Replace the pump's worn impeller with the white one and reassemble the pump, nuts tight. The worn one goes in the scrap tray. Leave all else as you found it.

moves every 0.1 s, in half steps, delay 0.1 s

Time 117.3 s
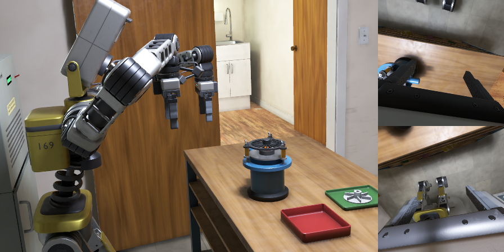C515 R483586583500600500515500401110e464544514 L509603662500600500485500599110e463566715

hold
R500494500 L500494500
R500480500e500482500 L500480500e500482500
R500464500e500464500 L500464500e500464500
R500454500e500456500 L500454500e500454500
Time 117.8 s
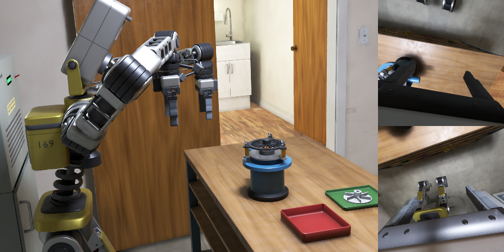C515 R483583582500600500515500401110e464543514 L509600662500600500485500599110e463564715

R500456500e500458500 L500456500e500456500
R500464500e500460500 L500464500e500462500
R500480500e500472498 L500480500e500476502
hold
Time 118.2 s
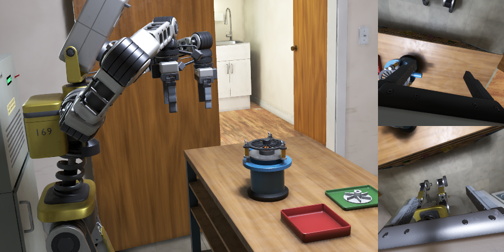C515 R483575582500600500515500401110e464533514 L509591662500600500485500599110e463555715

hold
L500500500
hold
hold
B501500496
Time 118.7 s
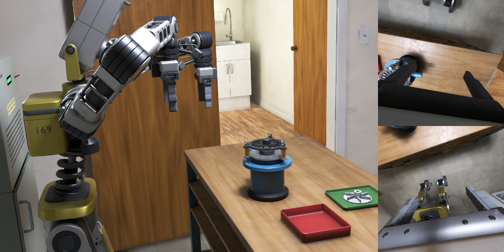C515 R483574582500600500515500401110e464532514 L509591662500600500485500599110e463554715

B504500487
B507500473
L502500498 B510500460
L503500496 B513499449
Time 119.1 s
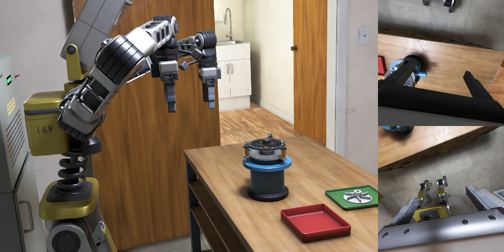C515 R483574579500600500510500400110e461532512 L513591657500600500490500600110e468554713

R500500498 B516499440
B518499432
B519499427
R498500500 B520499425
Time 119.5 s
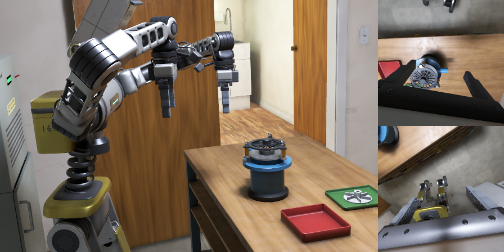C515 R482574564500600500491500400110e449532503 L527591635500600500509500600110e492554700

B520499426
B519498429
B517498435
B515499443
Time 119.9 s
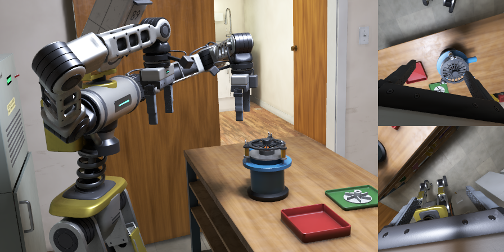C515 R478574548500600500469500405110e432532496 L537591608500600500531500595110e517554679

B512500452
B509500464
B506500477
L500500502 B503500490
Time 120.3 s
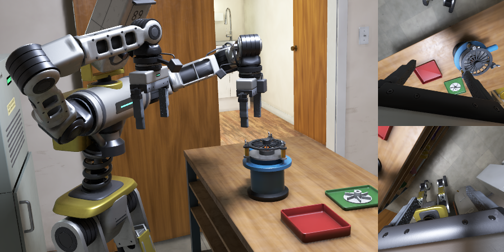C515 R473574540500600500457500410110e420532493 L540591591500600500543500590110e531554661

R502500502 L499500504
hold
hold
hold
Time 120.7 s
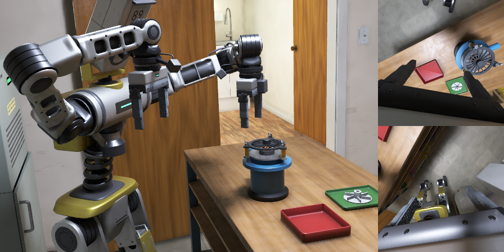C515 R473574539500600500456500410110e419532493 L540591590500600500544500590110e533554660

L501504508500484500460
L499508518500464500460
L499512532500438500460
L500518542500414500460
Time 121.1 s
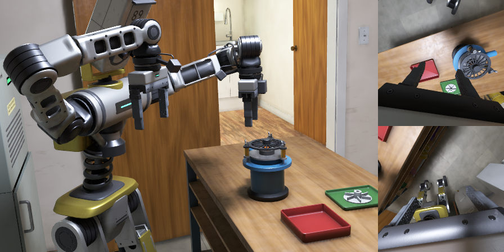C515 R473575539500600500456500410110e419532493 L540593593500600500527500596070e533554662

L499522548500400500500
L499522550500396500500e488500553
L498522552500394500500
L498522552500394500500
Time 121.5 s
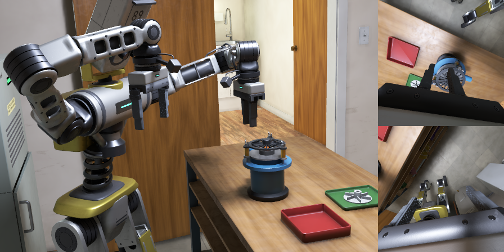C515 R473575539500600500456500410110e419532493 L540597603500600500454500589030e531555672

L498522552500394500500
L499522550500394502500
L499520550500396502500e481506548
L499520546500402500500e479504545
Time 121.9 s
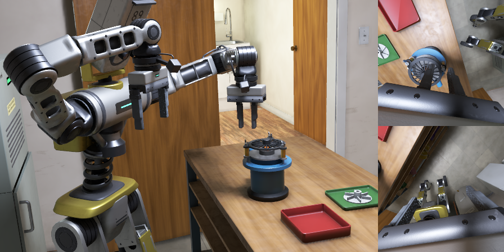C515 R473574539500600500456500410110e419532493 L539602614500600500405500530030e528557683

L499516534500426500500e483502534
L499510522500452500500e489502521
L500504512502476500500e497506510
Le500502502
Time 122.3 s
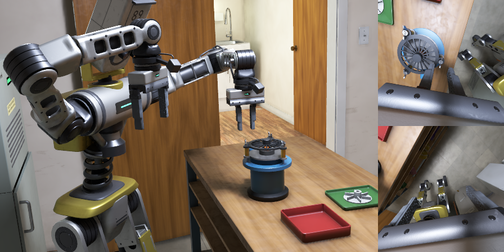C515 R473574539500600500456500410110e419532493 L539605621500600500402500481030e524558691

hold
hold
L498508498500502500500
L498520498
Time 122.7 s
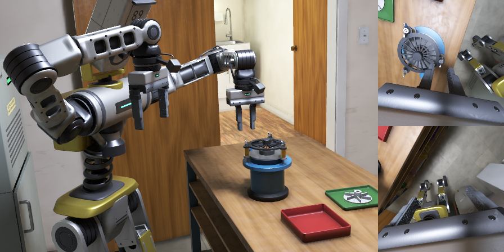C515 R473575539500600500456500410110e419532493 L539605621500600500402500481030e524558691

L498534500500502500500
L500544500
L500546500
L500540500
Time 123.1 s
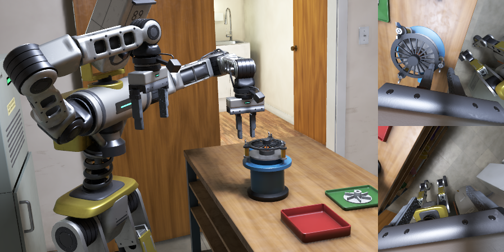C515 R473574539500600500456500410110e419532493 L539613621500600500402500482030e525561692

L500528500
L500514500500500500470
L500506500500500500500
hold
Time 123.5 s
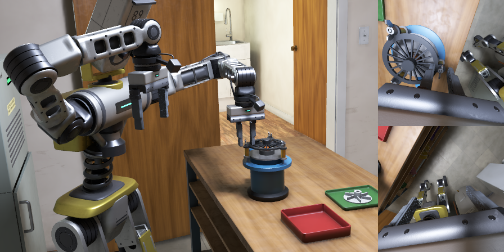C515 R473574539500600500456500410110e419532493 L539618621500600500402500482015e525563692

hold
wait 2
L500500500500476500500
L500500500500450500500
L500500500500428500500
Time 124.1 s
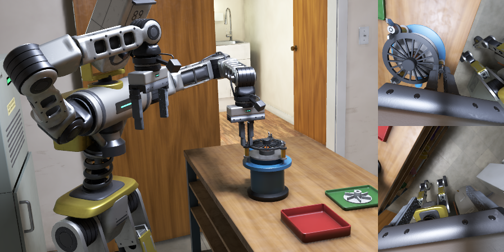C515 R473575539500600500456500410110e419532493 L539618621500600500403500475013e525563692

L500502500500414500500e497492504
L498502500500406500500
L498502500500404500500
L498502500500404500500
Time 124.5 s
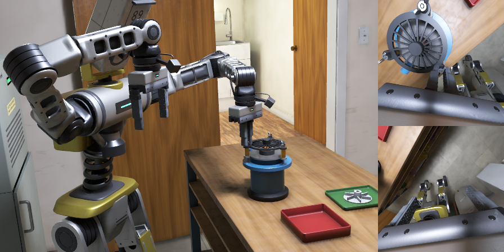C515 R473575539500600500456500410110e419532493 L539618621500600500434500425012e525562692

L498502500500404500500
L498502500500404500500e500496500
L498502500500404502500
L498502500500404502500
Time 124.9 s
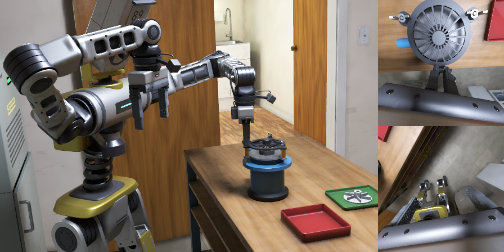C515 R473574539500600500456500410110e419532493 L539618621501600500500500400012e525562692

L498502500500404500500e498492500
L498502498500404500500
L498502498500412500522
L498502498498444500500
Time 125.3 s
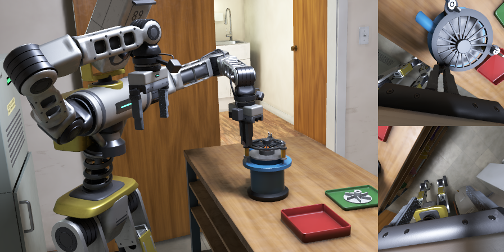C515 R473575539500600500456500410110e419532493 L539618621500600501566500425012e524560692

hold
hold
hold
hold
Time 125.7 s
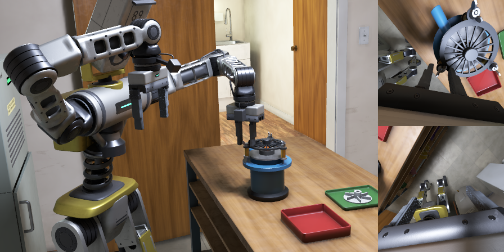C515 R473574539500600500456500410110e419532493 L539618621500600500582499443034e524560692

L495490503
L493482509
L499486520
L507494531
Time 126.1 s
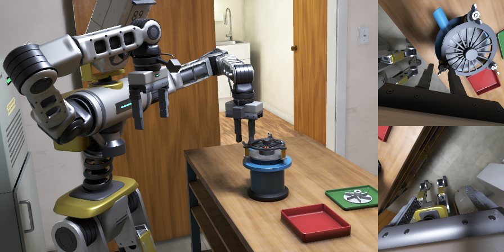C515 R473574539500600500456500410110e419532493 L538616622501600500582499443034e524560693

L501500533
L488500527
L477500519
L470500512
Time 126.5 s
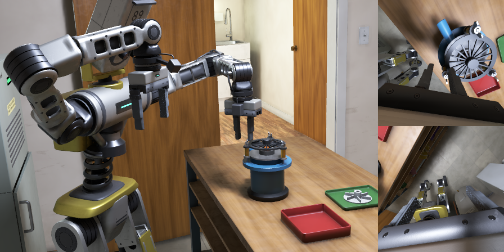C515 R473575539500600500456500410110e419532493 L538615628501600499582499443035e520562698

L468500495502500502500
L469500477
L475500466e516482474
L481500463
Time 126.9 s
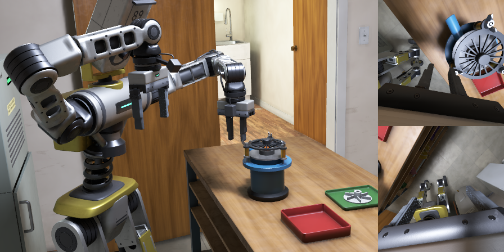C515 R473574539500600500456500410110e419532493 L531615626500600500582500443034e520561698

L499498467
L514500474
L523500481
L528500488
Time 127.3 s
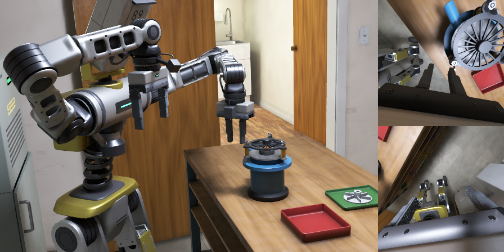C515 R473574539500600500456500410110e419532493 L532615620500600500582501443034e524559692

L532500505
L531500521
L525500534
L518500539
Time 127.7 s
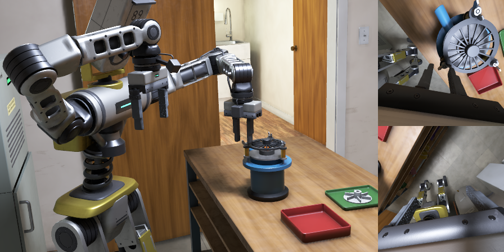C515 R473575539500600500456500410110e419532493 L538615622499600500582500443034e524559692

L503500535
L488500527
L477500519
L470500512
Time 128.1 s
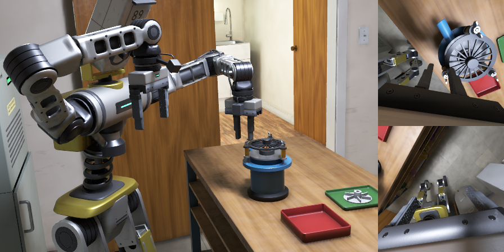C515 R473575539500600500456500410110e419532493 L538615628500600500582500443035e520561698

L468500495
L469500479
L475500466
L480500461
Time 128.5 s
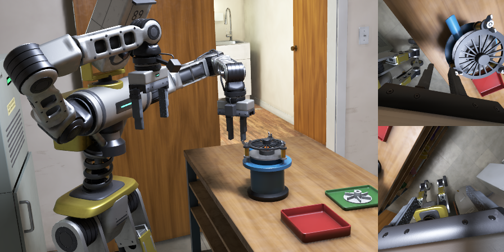C515 R473574539500600500456500410110e419532493 L532615627500600500583500444034e520561698

L497500465e517484470
L514500474
L523500481
L528500488
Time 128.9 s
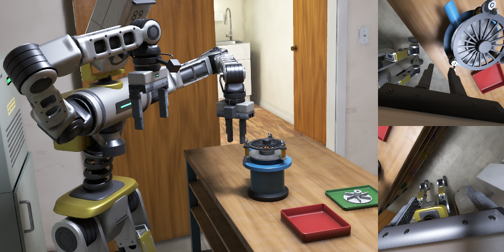C515 R473574539500600500456500410110e419532493 L532615620500600501582501443034e524558692

L532498505
L531498521
L525500534
L518500539
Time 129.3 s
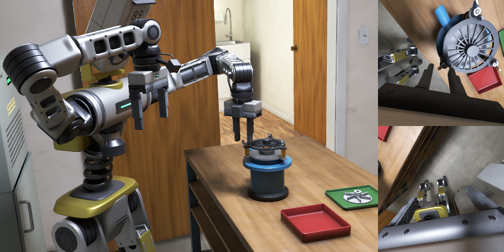C515 R473574539500600500456500410110e419532493 L538615622500600500582500443034e524559692

L503500535
L486500526
L477500519
L472500512
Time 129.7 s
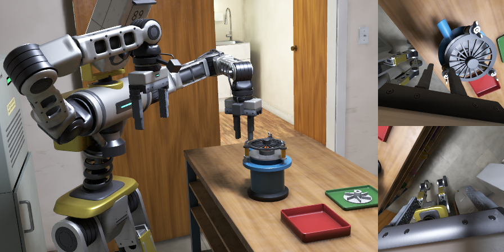C515 R473575539500600500456500410110e419532493 L538615628500600500582500443035e520561698

L468500495
L469500479
L473500466
L480500461
